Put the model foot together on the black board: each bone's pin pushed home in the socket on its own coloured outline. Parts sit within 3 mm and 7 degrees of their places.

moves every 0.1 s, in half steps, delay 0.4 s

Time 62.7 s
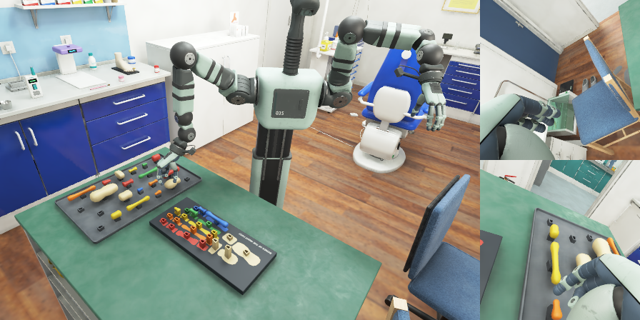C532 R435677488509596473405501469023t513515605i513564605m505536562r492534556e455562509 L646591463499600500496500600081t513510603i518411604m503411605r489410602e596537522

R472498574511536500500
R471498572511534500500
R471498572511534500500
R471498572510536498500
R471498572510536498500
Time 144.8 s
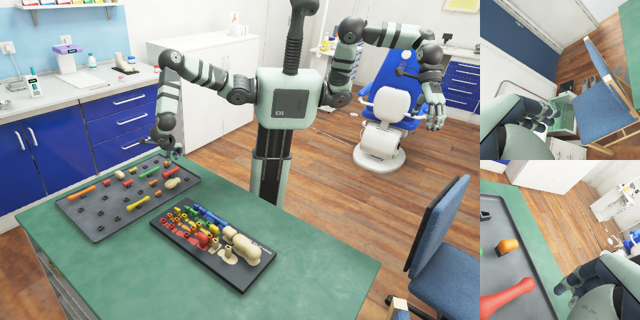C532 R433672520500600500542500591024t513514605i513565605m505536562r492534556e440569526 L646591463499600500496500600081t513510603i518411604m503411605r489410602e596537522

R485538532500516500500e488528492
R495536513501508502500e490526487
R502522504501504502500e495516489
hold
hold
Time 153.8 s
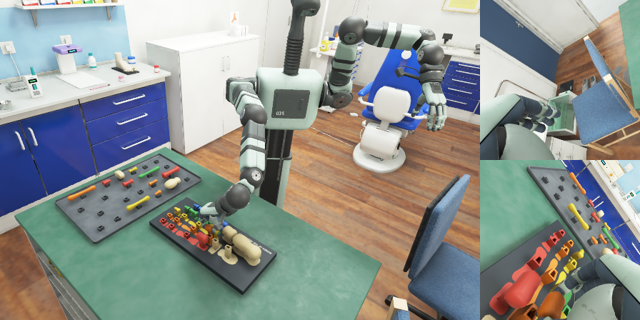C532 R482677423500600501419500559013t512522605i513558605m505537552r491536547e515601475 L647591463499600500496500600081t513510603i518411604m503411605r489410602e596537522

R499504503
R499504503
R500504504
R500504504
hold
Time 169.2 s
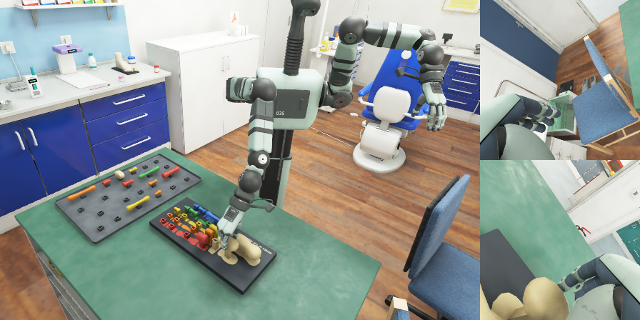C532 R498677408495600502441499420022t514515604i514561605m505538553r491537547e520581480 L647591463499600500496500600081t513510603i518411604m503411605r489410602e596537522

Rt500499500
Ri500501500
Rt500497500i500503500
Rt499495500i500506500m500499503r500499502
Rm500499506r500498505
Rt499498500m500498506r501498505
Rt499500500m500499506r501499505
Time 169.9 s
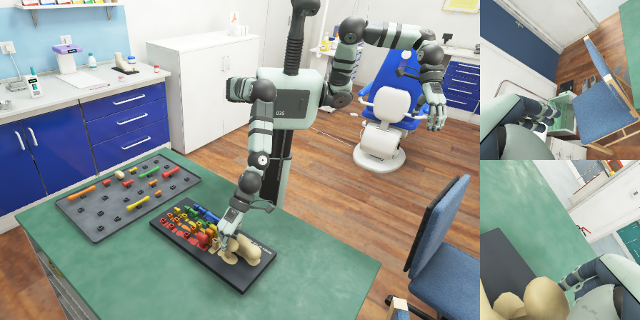C532 R498677408495600502441499420026t514513604i513564606m505538553r491537547e520581480 L647591463499600500496500600081t513510603i518411604m503411605r489410602e596537522

Rm500500504r500499504
Ri499500500
hold
Rr500500501
R499496503t500502500i500499500
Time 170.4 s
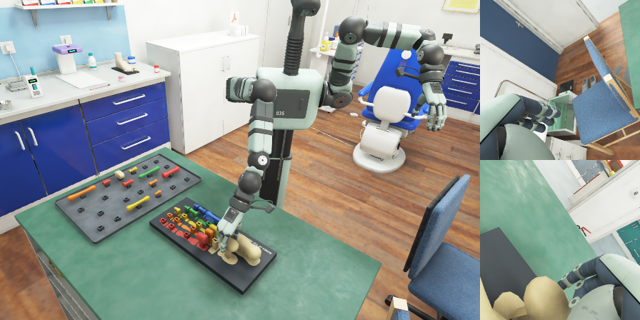C532 R498677408495600502441499420031t513509604i513569606m505536561r492534554e520581480 L647591463499600500496500600081t513510603i518411604m503411605r489410602e596537522

R499478503t500506500i500495500
R496458506500498500500t499509500i500492500
R479448524500488500500t499511500i500490500
R458454545500478500500t500503500i500496500
R441470561500470500500t501509498i501490498m500500499r500500498
R431488569499464498500t501500500i500497500m500500501r501500500
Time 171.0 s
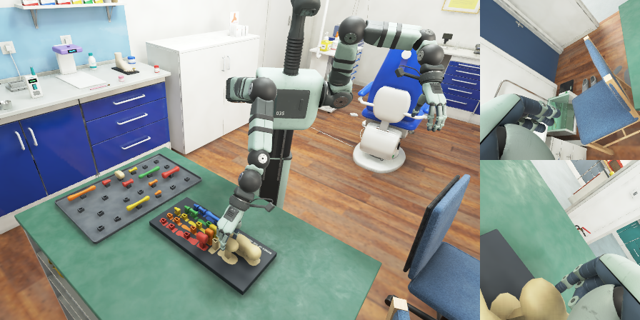C532 R497671408495600502442499419022t512516604i512564606m505537562r491534555e520578481 L647591463499600500496500600081t513510603i518411604m503411605r489410602e596537522

R428498573499462498500t500499500m500500501r500500501
R428500573499462498500t500505499i500494499m500500499r500501500
R430498572501462497500t500500501i499500500m500500501r500500501
R431498574502462499500t500502500i500498499m500500501r499500500
R429498574500462500500t500498501i500503501m500500501r500500501
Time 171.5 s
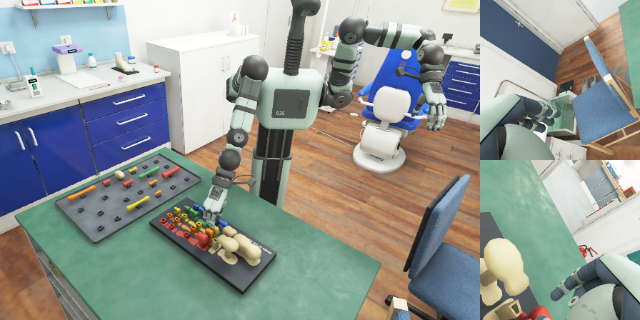C532 R483666423495600500466499406014t513521604i513557605m505537562r492534555e509563487 L647591463499600500496500600081t513510603i518411604m503411605r489410602e596537522

R429498574500462500500
R431500574502462499500
R431500574502462499500
R430500572502460499500
R432498571500460500500
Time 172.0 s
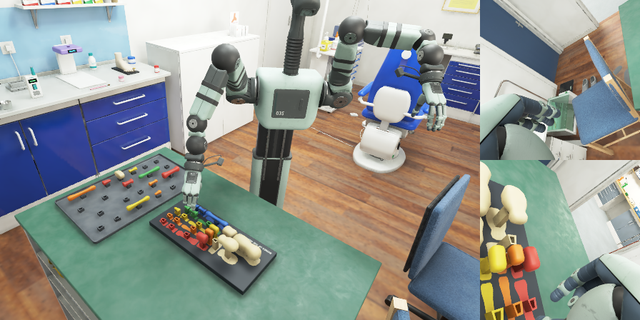C532 R464666442497600499500499400012t513522605i513556605m505536563r492534556e485558492 L647591463499600500496500600081t513510603i518411604m503411605r489410602e596537522

R432498573500462500500
R432500573502462499500
R432502573502462499500
R432506573502462499500
R435518569502462499500
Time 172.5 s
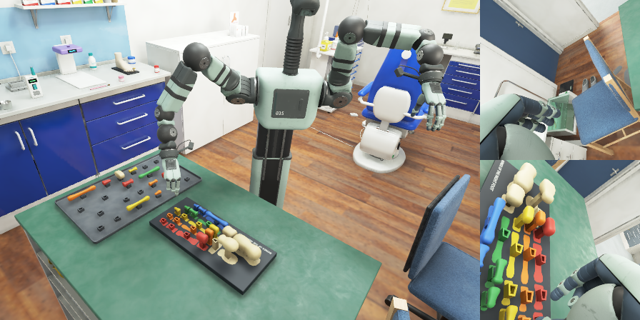C532 R446666461498600499535499406013t513521605i513557606m505536563r492534556e462561501 L646591463499600500496500600081t513510603i518411604m503411605r489410602e596537522

R442532565502464499500
R456546550502466499500
R471554534500472500500
R485552517500482500500
R497542508500492500500
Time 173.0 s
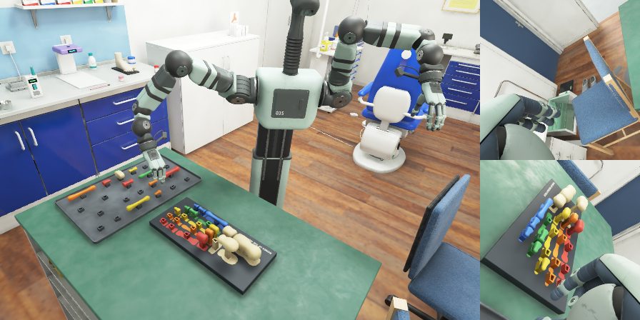C532 R428671479500600500565500424013t513521605i513557606m505536563r492534556e446573510 L646591463499600500496500600081t513510603i518411604m503411605r489410602e596537522

R502522504
hold
hold
hold
hold
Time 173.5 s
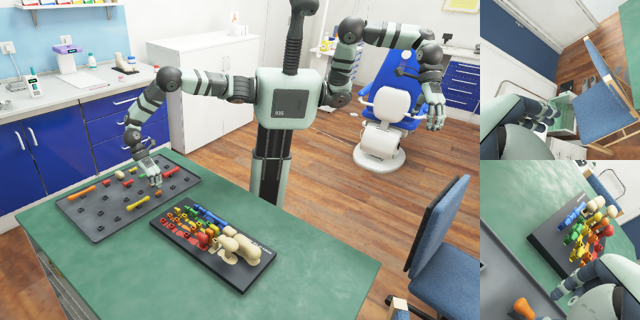C532 R424683484500600500576500435013t513521605i513557606m505536563r492534556e439585513 L646591463499600500496500600081t513510603i518411604m503411605r489410602e596537522

hold
R504498498500498500500
R506498500
hold
hold
hold
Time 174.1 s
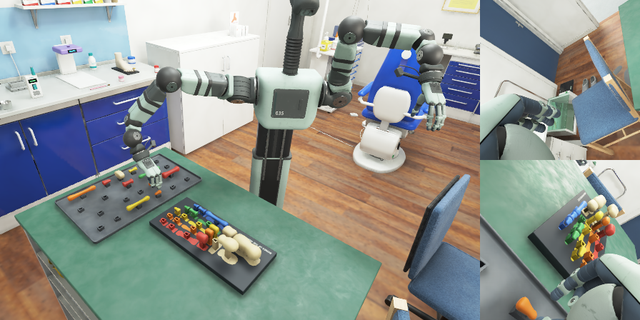C532 R424683483500600500576500435013t513521605i513557606m505536563r492534556e439585513 L646591463499600500496500600081t513510603i518411604m503411605r489410602e596537522

R503510501501500502500
R503522501
R503528501
R501528502
R501524502
R501518502
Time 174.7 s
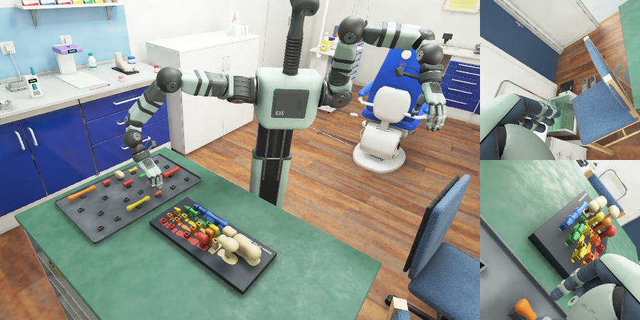C532 R424684483500600500576500435013t513521605i513557606m505536563r492534556e439587513 L646591463499600500496500600081t513510603i518411604m503411605r489410602e596537522

R503510501500500500500
R503504503
hold
hold
Rt500503500i500497500
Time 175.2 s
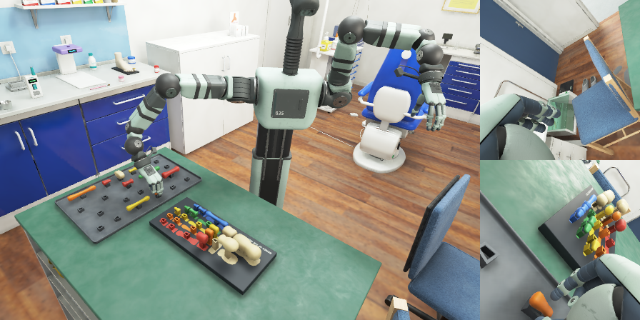C532 R424691483500600501576501435013t513521605i513557606m505536563r492534556e438591513 L646591463499600500496500600081t513510603i518411604m503411605r489410602e596537522

Rt500506500i500494500
Rt500506500i500493500
Rt500505500i501493500
Rt500505500i501493500
Rt500505500i501493500
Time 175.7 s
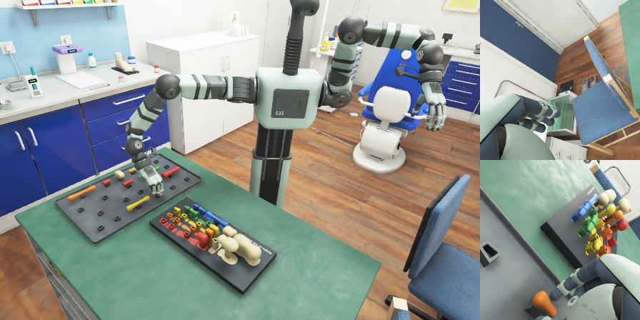C532 R424691483500600501576501435009t513524605i513554606m505536563r492534556e438592513 L646591463499600500496500600081t513510603i518411604m503411605r489410602e596537522

Rt500503499i501495498r500500499
Rt500507497i501491496m500500498r500500498
Rt501511495i502490495m500500497r500500497
Rt501512496
Rt501514496i502489496m500500497r500500498
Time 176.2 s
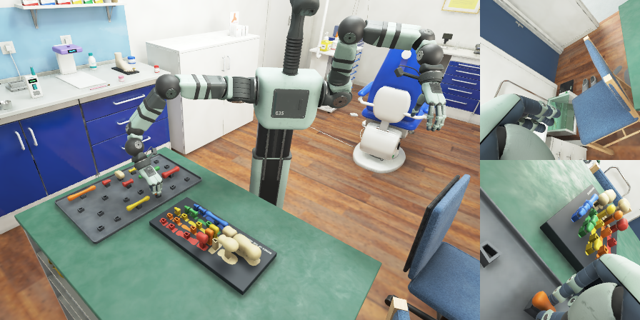C532 R424691483500600501576501435002t513528605i514547607m505536563r492534556e438591513 L646591463499600500496500600081t513510603i518411604m503411605r489410602e596537522

Rm500500497r500500498
Rt501512497i501488496r500500498
Ri502487496m500500497r500500498
R503492501
R503488501m500500497r500500498
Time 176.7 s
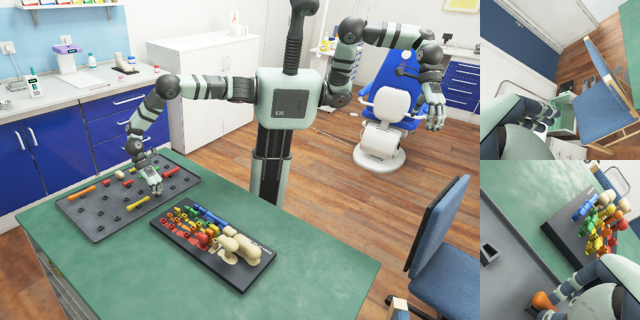C532 R424691483500600501576501435000t512529604i514548606m505537558r492534552e438592513 L646591463499600500496500600081t513510603i518411604m503411605r489410602e596537522

R501482502
R501476502500502500500
R504466500500508500500t502512496m500501498r500501498
R507458495500516500500
R509462490500524500500
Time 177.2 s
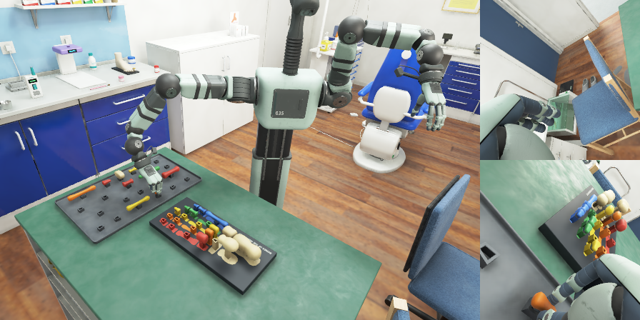C532 R424689483500600500576501435000t512529605i514547606m505537554r492534549e438590513 L646591463499600500496500600081t513510603i518411604m503411605r489410602e596537522

R512470487500532500500
R512478482500536500500t503512496r500501499
R513482479500538500500
R515484479500538500500
R516486476500538500500
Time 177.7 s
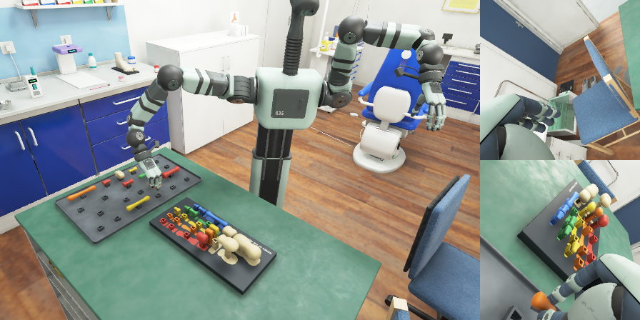C532 R426680480500600501561501421001t513529605i514547606m505538553r492535548e442581511 L646591463499600500496500600081t513510603i518411604m503411605r489410602e596537522

R516490476500538500500
R516492476500536500500
R518494475499536498500
R517494474499536498500
R515496474500538500500
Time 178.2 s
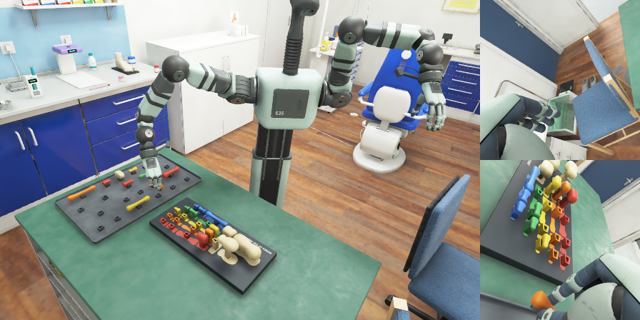C532 R429677474500600501530501404001t514529605i514547606m505538553r492536547e447572509 L646591463499600500496500600081t513510603i518411604m503411605r489410602e596537522

R517496474500538500500
R518496475500536500500
R518496475498536501500
R518498475498538501500
R515498474500538500500
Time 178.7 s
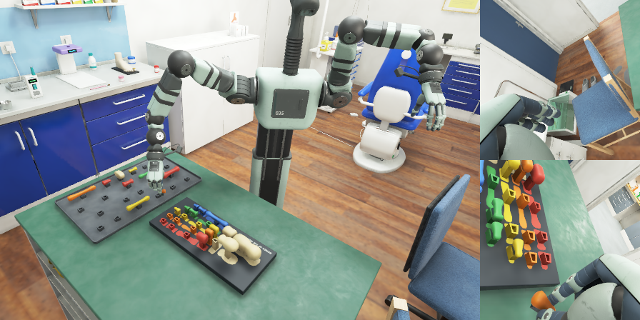C532 R433677467502600501499501400001t514529605i514547606m505538553r492536547e453567505 L646591463499600500496500600081t513510603i518411604m503411605r489410602e596537522

R515498474500536500500
R517498474500536500500
R518500475499538498500
R518500475499538498500
R516502476500538500500
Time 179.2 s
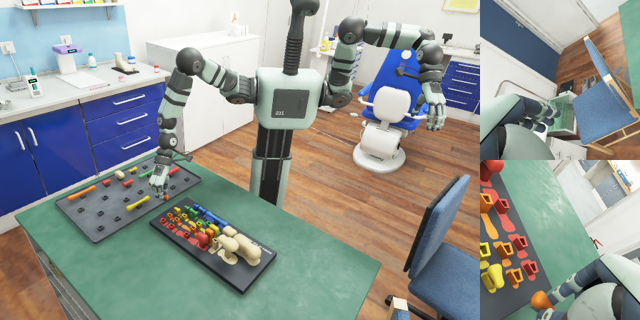C532 R437677459502600500462501407001t514529605i514547606m505538553r492536547e462564499 L646591463499600500496500600081t513510603i518411604m503411605r489410602e596537522

R515508479500536500500
R511520485500524500500
R506528493500512500500
R503520501
hold
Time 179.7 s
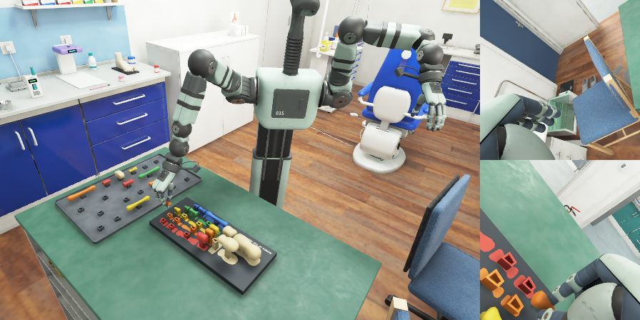C532 R441678453502600500436501424001t514529605i514547606m505538553r492536547e473565492 L647591463499600500496500600081t513510603i518411604m503411605r489410602e596537522

hold
hold
R503500501503496497500
R502504499507492495500
R500506500
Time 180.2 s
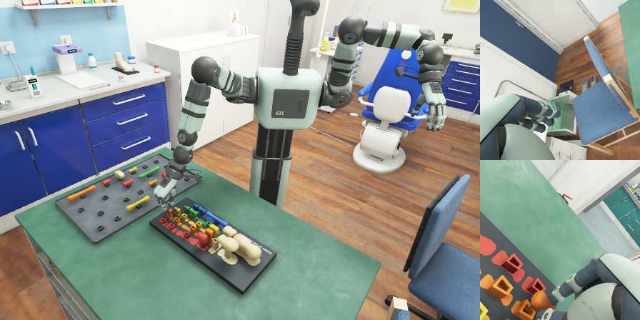C532 R441682452502600500432501427001t514529605i514547606m505538553r492536547e474568489 L646591463499600500496500600081t513510603i518411604m503411605r489410602e596537522

R501508502
R501506502
R501504502
R502504504
R502504504
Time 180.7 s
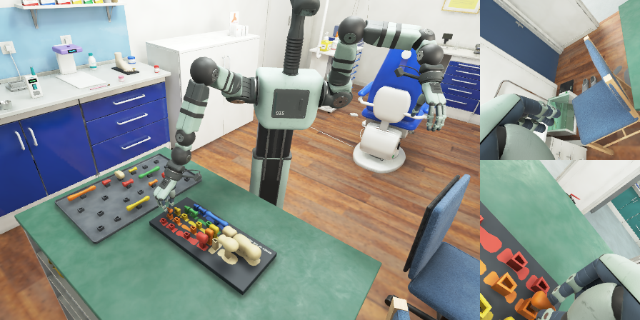C532 R442684451504600503434505425001t514529605i514547606m505538553r492536547e473569489 L646591463499600500496500600081t513510603i518411604m503411605r489410602e596537522

R501504502
R501504502
Rt503512496i501487495
hold
R503498501
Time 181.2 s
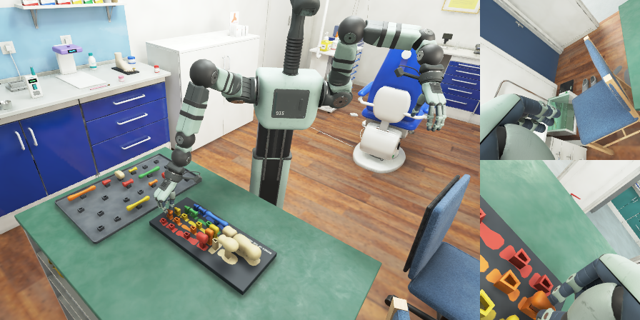C532 R442685451504600503434505425001t514529605i514547606m505538553r492536547e473571488 L646591463499600500496500600081t513510603i518411604m503411605r489410602e596537522

hold
hold
R501502502
R501506502
R501508502
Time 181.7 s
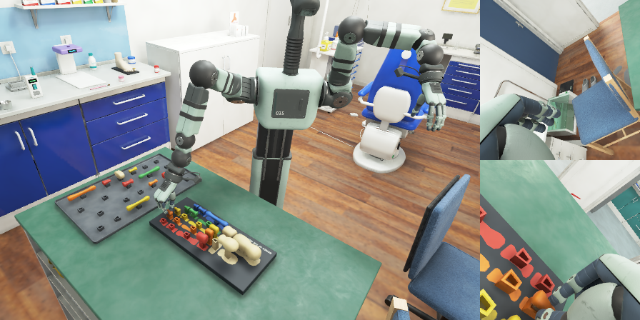C532 R442686451504600503434505425001t514529605i513547606m505538553r492536547e473571488 L646591463499600500496500600081t513510603i518411604m503411605r489410602e596537522

R501506502t501509498i501491497
Rt500503499i500497499
Rt500499500i500501500
hold
Rt500499500i500501500
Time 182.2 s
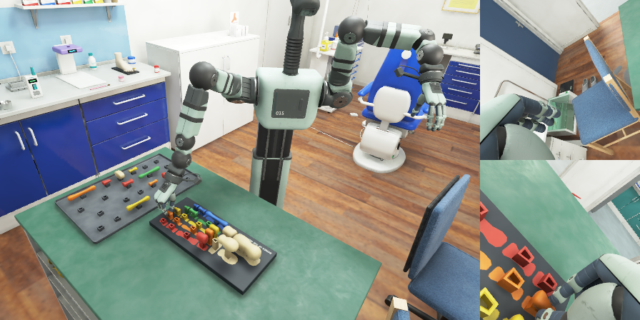C532 R442687451504600503434505425001t514528605i513547606m505538553r492536547e472572488 L646591463499600500496500600081t513510603i518411604m503411605r489410602e596537522

R501500502
Rt501497500i500503500
Rt500495499i499507499m500499502r500499502
Rt499496499i499506499m500500504r500499504
Rt498499500m500499507r500499504
Rt499502500i500501500r500499505
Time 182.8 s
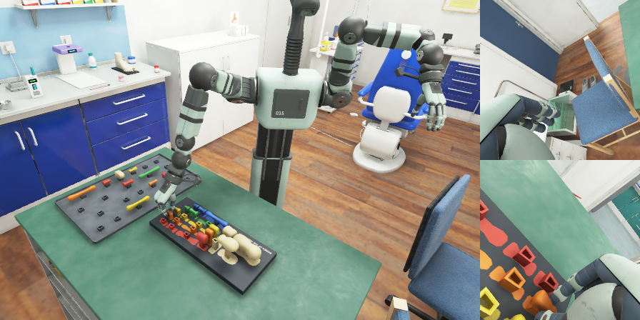C532 R442688451504600503434505425005t514526605i513549606m505538553r492536547e472573487 L646591463499600500496500600081t513510603i518411604m503411605r489410602e596537522

Rm500501503r500499504
Ri500499500m500500502r500499504
Rm500500502
Rm500500502
R501494502t500498500i500502500m500500502
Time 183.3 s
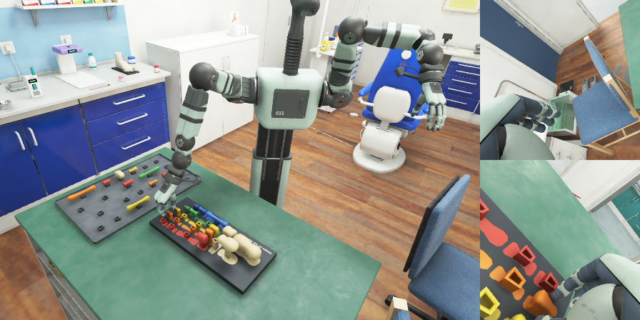C532 R442688451504600503434505425010t513524605i513555605m505536559r492534552e472573487 L646591463499600500496500600081t513510603i518411604m503411605r489410602e596537522

R502476504t500494500i500505500
R498458505500502500500t500491500i500509500
R484452519500512500500t500489500i500511500
R467456535500524500500t500488500i500511500
R456472546500532500500t500488500i500511500
